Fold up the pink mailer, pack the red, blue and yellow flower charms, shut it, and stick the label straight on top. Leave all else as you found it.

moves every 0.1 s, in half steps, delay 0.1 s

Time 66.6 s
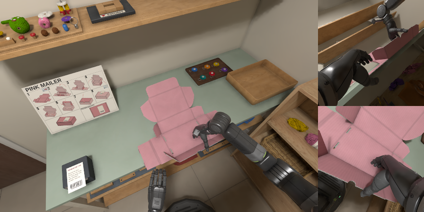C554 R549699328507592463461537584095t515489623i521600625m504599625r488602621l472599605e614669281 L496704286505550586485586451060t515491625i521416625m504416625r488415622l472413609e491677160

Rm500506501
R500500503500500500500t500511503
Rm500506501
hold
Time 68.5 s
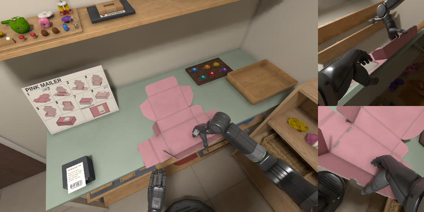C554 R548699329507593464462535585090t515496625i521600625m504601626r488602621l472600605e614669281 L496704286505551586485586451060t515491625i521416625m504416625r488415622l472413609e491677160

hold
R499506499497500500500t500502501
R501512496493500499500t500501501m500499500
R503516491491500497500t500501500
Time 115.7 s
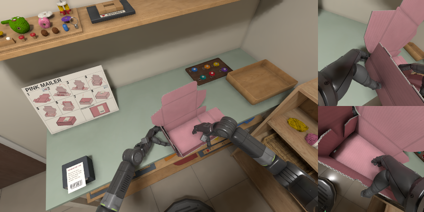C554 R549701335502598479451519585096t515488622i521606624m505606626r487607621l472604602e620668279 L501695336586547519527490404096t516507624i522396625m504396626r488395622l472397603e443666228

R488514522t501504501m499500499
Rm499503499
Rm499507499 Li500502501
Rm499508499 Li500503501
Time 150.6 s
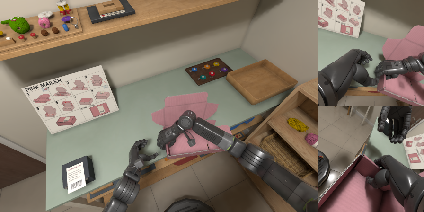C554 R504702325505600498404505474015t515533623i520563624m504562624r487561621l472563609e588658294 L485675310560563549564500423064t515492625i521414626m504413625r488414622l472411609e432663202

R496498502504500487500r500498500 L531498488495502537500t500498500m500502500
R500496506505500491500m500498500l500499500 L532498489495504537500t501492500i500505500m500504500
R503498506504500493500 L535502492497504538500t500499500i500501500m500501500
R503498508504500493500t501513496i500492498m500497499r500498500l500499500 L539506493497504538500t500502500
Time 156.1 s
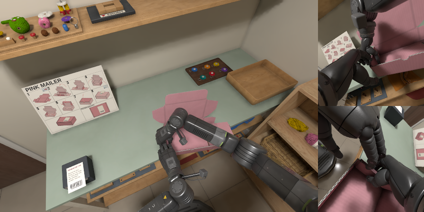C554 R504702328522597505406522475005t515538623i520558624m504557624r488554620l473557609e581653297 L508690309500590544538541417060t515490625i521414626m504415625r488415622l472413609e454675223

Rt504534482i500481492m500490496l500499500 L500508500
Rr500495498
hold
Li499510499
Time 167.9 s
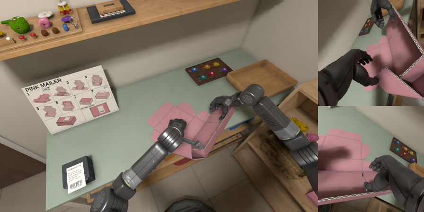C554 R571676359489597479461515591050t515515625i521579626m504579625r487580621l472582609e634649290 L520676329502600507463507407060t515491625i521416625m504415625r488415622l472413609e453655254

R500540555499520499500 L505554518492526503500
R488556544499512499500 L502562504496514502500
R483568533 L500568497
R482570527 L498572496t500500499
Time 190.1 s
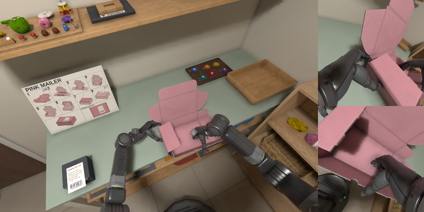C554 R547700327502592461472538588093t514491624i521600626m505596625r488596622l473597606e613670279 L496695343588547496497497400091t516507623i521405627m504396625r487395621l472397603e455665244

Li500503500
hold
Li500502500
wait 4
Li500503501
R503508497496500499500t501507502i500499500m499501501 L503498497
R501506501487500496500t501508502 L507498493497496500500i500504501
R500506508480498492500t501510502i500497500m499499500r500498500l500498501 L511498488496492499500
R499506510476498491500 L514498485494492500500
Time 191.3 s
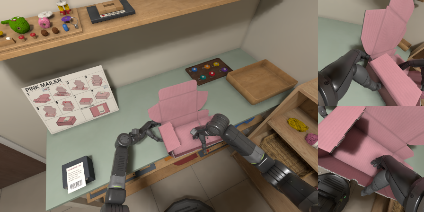C554 R547699327503591458472542587090t514493624i521599626m505596625r488596622l473597606e610669281 L496695342588547497498496400091t516507623i520405627m504396625r487395621l472397603e455666242

R499506510476496491500 L517498485494492500500i501503500
R499508510476496491500i500501500 L517496485494490500500
R499508510474496489500t501506501i500501500m500499500r500498500l500498501 L518496484496490499500
R499508507473498491500 L517496485496488499500
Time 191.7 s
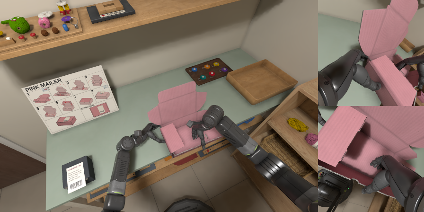C554 R546698330508584447472553580081t514497625i521592627m504594625r488594622l473595607e606666286 L498695340588547501504493400091t516506623i520405626m504396625r487395621l472397603e453668238

R499510507477498492500t501507500i500503499m500499500 L518496487497490500500
R500510503486498495500t501507500i501503499r500499500 L514496491499494499500i501503501
Rt501509500i501503499m500500501r500499500l500499501
Rt501512501i501501500m500498501r500498500l500497501
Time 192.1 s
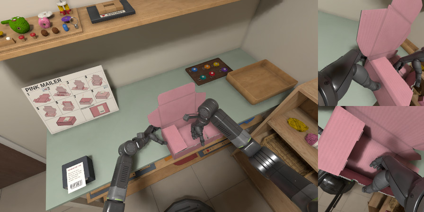C554 R546698331513576436474565572074t514500625i520588627m504590625r488591622l473593608e600662291 L500694338588546506511491401091t515506623i521405627m504396625r487395621l472397603e452670234

Rt501514501i501500500r500497500 Li501504501
Rt501515501i501499500m500498500l500498501 Lt504500501
Rt502516500i500499499 Li501503500
Rt502517500i500499500m500499500 Li500502500
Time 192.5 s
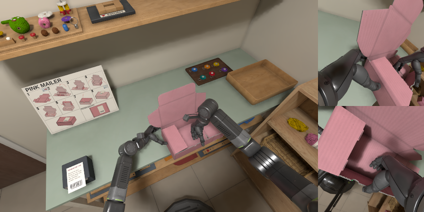C554 R546698331513576436474565572071t514501625i521586627m504587625r488588622l473590609e600662290 L500694338588546506511491401090t515507623i521406627m504396625r487395621l472397603e452670234

Rt502517500i500499500m500499500
Rt502517500i500498500 Li500503501
Rt503519499i500495499m500496500r500499500l500499500
Rt503514500i500498499m500497500r500496500l500496500 Li500503501
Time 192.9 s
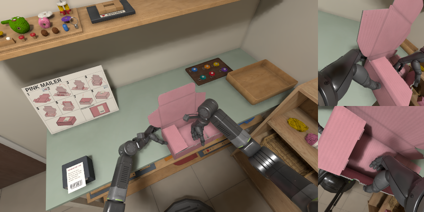C554 R546698331513575435474566571065t513505625i521585626m504586625r488588622l473589609e600662291 L500694338588546506511491401090t515506623i521406627m504396625r487395621l472397603e452670234

Rt503509500i500501500m500499500 Li500502500
Rt502498500i500504500m500502500r500499500l499501500 Li501501500
Rt503493500i500508500m500507500r500506500l500505500
Rt503493500m500507500
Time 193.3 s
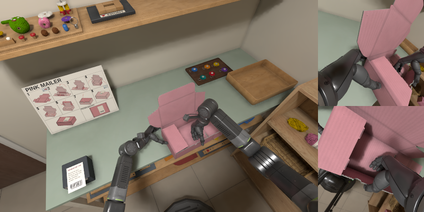C554 R546699331513575435474566571061t513508624i521584626m504583625r488584622l473586609e600662291 L500694338588546506511491401091t516506623i521405627m504396625r487395621l472397603e452670234

Rt503495500i501508499m500509500l500503499 Li500501500
Ri501508499m500509500r500505500
Ri501509499m500509500r500506499 Li500501500
Rm501510500
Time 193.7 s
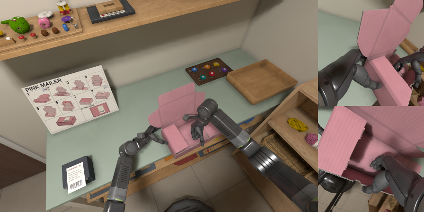C554 R546698331513575435475566571071t516501624i521586625m504586625r488588622l473590609e600662291 L500694338589546506511491401091t516506623i521404627m504396625r487395621l472397603e452670234

Rt500501500i501509499r500506499 Li500502501
Rt500502500m501510501 Li500503501
Ri501509499m500510501 Li500502500
Rt499503500i500509499m500510501r500505500
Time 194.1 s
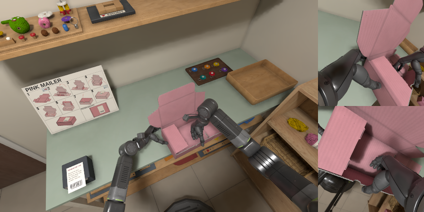C554 R546698331513575435475566571072t516501624i521588625m504588625r488590621l473591609e600662291 L500694338589546505511491401091t516506623i521404627m504396625r487395621l472397603e452670234

Rm500511501
Rt499503501i500509500 Li501503501
Rr500504501 Li501504501
Ri501509499m501511500
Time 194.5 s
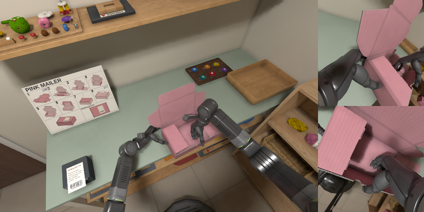C554 R546698331513575436475565571072t515502624i521589626m504589626r488592621l473591609e600662291 L500694338589546505511491401091t516506623i521404626m504396625r487395621l472397603e453670234

Rr500503500 Li500503500
Rt500503500
Rr499502500 Li500503501
hold
hold
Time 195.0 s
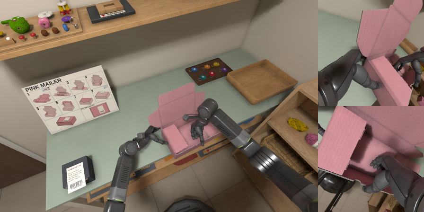C554 R546698331513576436475565572072t515503625i521590626m504590626r488592622l473591609e600662291 L500694338589546505511491401091t516506623i521404627m504396625r487395621l472397603e453670234

Rt500503500m500511499
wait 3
R503510500r500501500 Li501502500
hold
Rr500501499 Li501501500
Li500502500
Li500503501
Rt499503500r500499500
Li500504501
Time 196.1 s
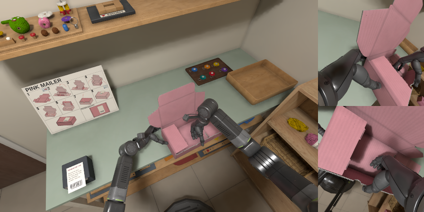C554 R546698331513576436474565572072t515503624i521590625m504590625r487592621l473591609e600662291 L500694338589546505511491401091t516506623i521404626m504396625r487395621l472397603e453670234

Li500503500
Li500502500
Rm500511500
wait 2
Li501504501
Rt500502500
Rm500511501
hold
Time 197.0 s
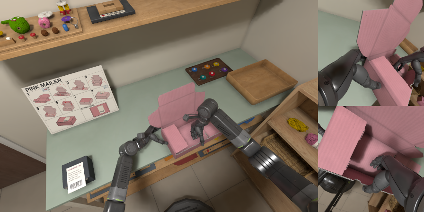C554 R546698331513576436474565572072t515503624i521591625m504590626r487591621l473591609e600662291 L500694338589546505511491401091t516506623i521404627m504396625r487395621l472397603e453670234

hold
hold
Ri501508498m500511500 Li500503501
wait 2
Ri501507499 Li500503500
Li500502500
Ri501506500
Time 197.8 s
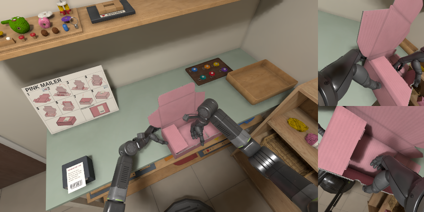C554 R546698331513576436474565572073t515503624i521592624m504590626r487591621l473591609e600662291 L500694338589546506511491401091t516506623i521404627m504396625r487395621l472397603e453670234

Ri500506500 Li500501500
hold
Ri500506500m500511499 Li500502500
Li500503501
Ri500506500 Li500504501
Ri500506499
Li501503500
Ri501506499 Li501502500
hold
Ri501505499m500510500 Li500504501
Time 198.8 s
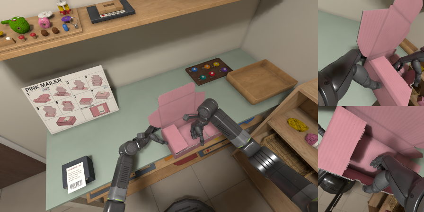C554 R545698331513576436474565572073t515503624i521591625m504591625r487591621l473591609e600662291 L500694338589546505511491401091t516506623i521404626m504396625r487395621l472397603e453670234

Li500505502
hold
Ri500505500m499509501 Li500503500
Li500502500
Li500499499
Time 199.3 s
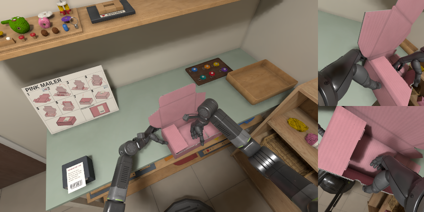C554 R545698331513576436474565572073t515503624i521591625m504591625r487591621l473591609e600662291 L500694338589546505511491401090t516506623i521407628m504396625r487395621l472397603e453670234

Ri500505500 Li500495498
Li500492498
Ri500505499 Li500491497
Rm500509500 Li500490497
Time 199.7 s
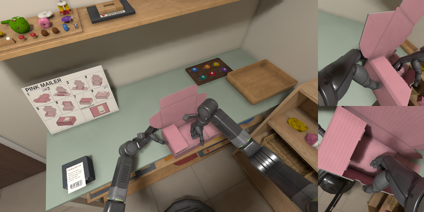C554 R545698331513576436474565572073t515503624i521591626m504591625r487591621l473591609e600662291 L501694338589546505511491401091t516506623i521406627m504396625r487395621l472397603e453670234

Rt500502501
Ri501504499
hold
hold
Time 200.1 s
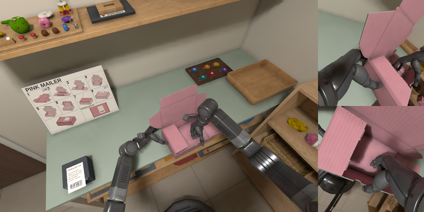C554 R545698331513576436474565572073t515503625i521591625m504591625r487591621l473591609e600662291 L501694338589546505511491401093t516506623i521400626m504396625r487395621l472397603e453670234

Rt500503500
Ri500503500
hold
Rm500509500
hold
Ri500502500
hold
Rt500503499
R504510496496502499500m500508500 L503498503
R503510497496506499500 L503500508499504501500
R503510497496506499500 L503500511500506500500
Ri500502500
Rt501502501 L502498504
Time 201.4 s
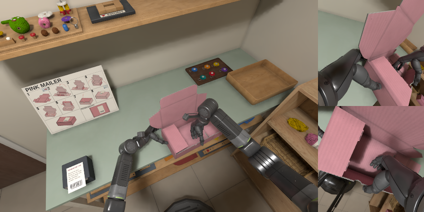C554 R545698331511576436476565572072t515504624i521591625m504590625r487591621l473591609e600662291 L501694339589546503508491401095t517508623i521400626m504396625r487395621l472397603e453669236

hold
R500498500500500500500 L501498499500500500500
Ri499501501
Rt501501500i499500500
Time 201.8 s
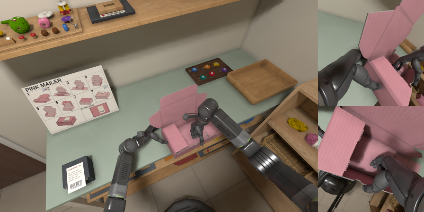C554 R545697332511576436476564573073t515505624i521592625m504593625r487591621l473591609e600662291 L501694339589546502507491401095t517508623i521399626m504396625r487395621l472397603e453669236

R503502497i500498500 Lt501499500
R503502497m500504500 Li501496499
Rm500504501
Rm500503501 Li501496498
Rt501500501m500502501 L501500501
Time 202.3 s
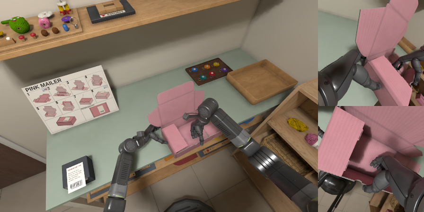C554 R545697332511576436476564573073t515504624i521591626m504594625r487591621l473591609e600662291 L501694339589546502507491401096t517508623i521396625m504396625r487395621l472397603e453669236

R504510496499504499500 L503500508499502501500i500499500
R505516494496512499500t501500500m500501500 L503498517500508503500
R504518493494514497500 L503498523501510501500i500498499
R504516493494512497500m499502500 L503498523500510500500
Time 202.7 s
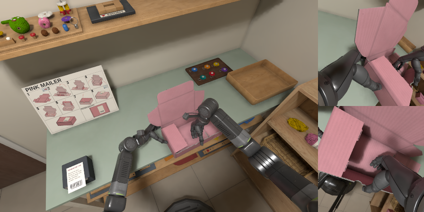C554 R545698332508576436480565574074t515502625i521590626m505591625r487591621l473591609e600663290 L501695341588547499504491400096t517509623i521395625m504396625r487395621l472397603e455667241

R503514491496508499500t501503500 L505498515500508500500i500501500
hold
Rt502504501m499504501
Lt501496501
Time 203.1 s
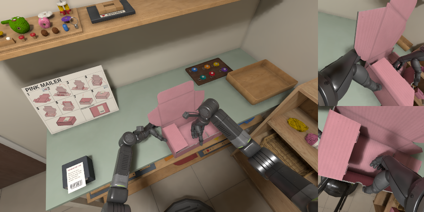C554 R545698332505576435483564575073t514501624i521589626m504590625r487591621l473591609e600663290 L501695343588546494499491400096t517510622i521396624m504396625r487395621l472397603e456666244

Rt502505501
hold
Rt503505500i500502499m499505501
Rt503506500 Lt501496501
Ri500503500
hold
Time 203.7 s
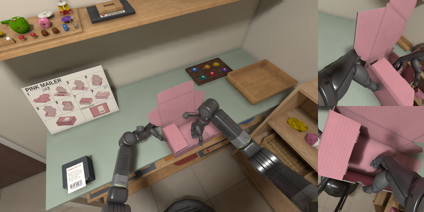C554 R545698332505576435483564575072t515503624i521590625m504590625r487591621l473591609e600663290 L501695343588546495499491400096t516510622i521396625m504396625r487395621l472397603e456666244

Rm498505502
Ri501502500 Lt501496501
R505514491
Rm499506501
Rt502503501
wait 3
Rt502503500i500503500m498507501
hold
Rt501503500 Lt500496500
Rm499507500
Rt501502500
Rm499508500 L500500500500498500500t500492504i500504501m500503500r500503500l500501501
Ri501503499 L497502492499490499500t500491503i500508501m500505500r500505500l500506503
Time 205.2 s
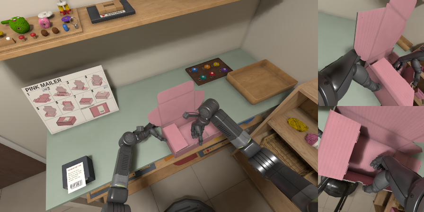C554 R545698332505576436483564575071t515504624i521590626m504590625r487591621l473591609e600663290 L501694343588546495499491400096t515509622i521396625m504396625r487395621l472397603e456666244

L494506483496482499500t500491502m500506501r500505500l500507504
L494508478494480497500t500496500i500505500m500506500r500505500l500501501
Ri501503500 L495508479496482496500m500505500r500505500l500502501
Rt501502500 L499504480498482496500r500504500
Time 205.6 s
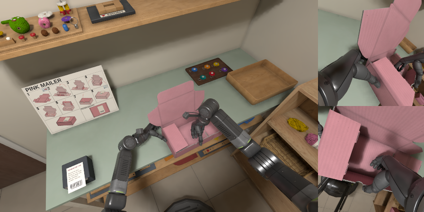C554 R545698332505576435483564575071t515504624i521590625m504590625r487591621l473591609e600663290 L500695341589545502508489401084t514503624i521405626m504402626r488401621l472403606e454668238

L504502479496480496500
Rt501501501m499509501 L506498479496480496500t501499499
L508498477496482496500t501500500i500502500m500501500r500503500l500503501
L508498483497488497500t502493502i499507501m500503500r500506500l501505502
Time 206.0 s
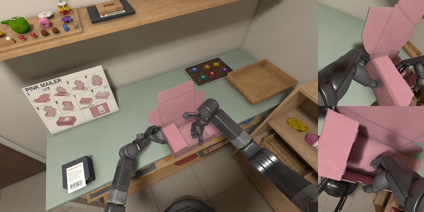C554 R545698332505576435483564575071t515503624i521590625m504589625r487591621l473591609e600663290 L499696338589543512520486403083t513502624i521404625m504405625r488405621l472404607e452671230

Ri501504500 Lt503486502i499510501m500504500
Rm499510501r500500501 Lt503486502i499510501m500504500
Lt503486501i500510501
Rt502504500m499511501 Lt503486501m500503500r500502500l500502501
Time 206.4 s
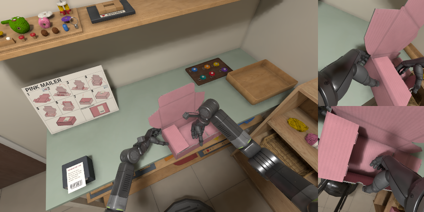C554 R545698331505576435483565574072t515502625i521590625m504589625r487591622l473591609e600663290 L500695335589542516524484404075t512498625i521408626m504409625r488410621l473409608e451672227

Ri500504500 Lt503488500
Rm499511500 Lt504490500
Rr500500499 L504498501496496499500t504494500i499505500m500501500r500501500
Rt502503500 L501492499483494495500t504497500i499504500r500502500l500502500
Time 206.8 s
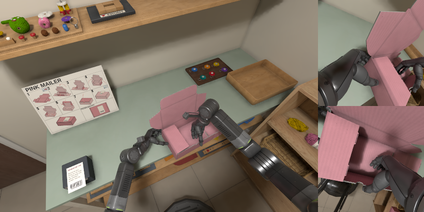C554 R545698331505576435483564575072t515503625i521590626m504589626r487591622l473591609e600663290 L500695335589542516524484404071t511496625i521409626m504410625r488412621l473410609e451672227

Ri500505500 L501486499471492492500t504499500i499503500
Rm499512500 L501484501467492491500t505502500i500502500m500501500
L503484506470490491500t505503500i500501500m500501500
L507486507474486492500t505503500m500501500r500501500
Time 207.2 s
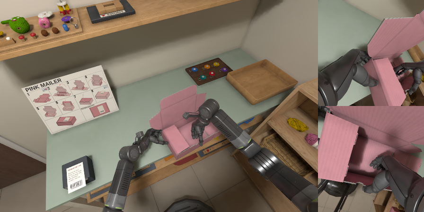C554 R545698331505576435483565574071t514503624i521589626m504589625r487591621l473591609e600663290 L499694335591540513527468409072t510496625i521410626m504409626r488413621l473413609e450671229

L510490507484484493500
Ri501506499 L513496501500486500500t504501501m500501500
Rm500513500 L511502497510490504500i500499500r500501500
L511502497i500500499
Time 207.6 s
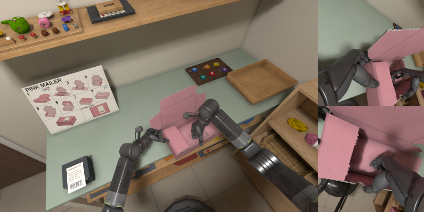C554 R545698331505576435483564575071t514503624i521589626m504589625r487591621l473591609e600663290 L499692336590539519535460415077t513501624i521410626m504408626r487413621l473412609e450671228

Rt503503500i501506499 Lt502499500
Rt503503500i501506499 Lt501498500i500501500m500502500
hold
R504512496497502500500t503504500i500505499m500512500r500499501l500501500 Lt501498500i500500501
R508504488507504504500 L508506500
